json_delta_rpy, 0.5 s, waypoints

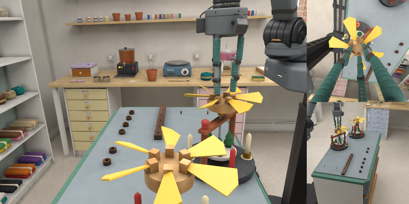R 405 339 1082, -2 0 -100, 59 81 -1, 40. Base. Camera 526 959 1256, 11 -94 -33, -99 -10 -4

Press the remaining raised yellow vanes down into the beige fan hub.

{"arm": {"position": {"x": -0.3, "y": -0.2, "z": 35.5}}, "base": {"forward": 0.0, "left": 0.1, "turn_left": 0.0}}
